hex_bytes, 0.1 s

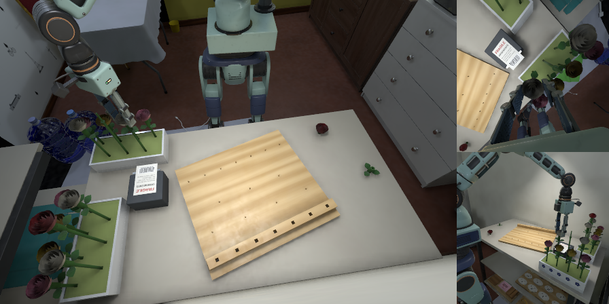R -353 487 442, 0 100 0, -91 0 41, 48. Base. Camera 1524, -4 85 53, 100 5 0

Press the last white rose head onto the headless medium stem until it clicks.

80080080080080080090B800800800
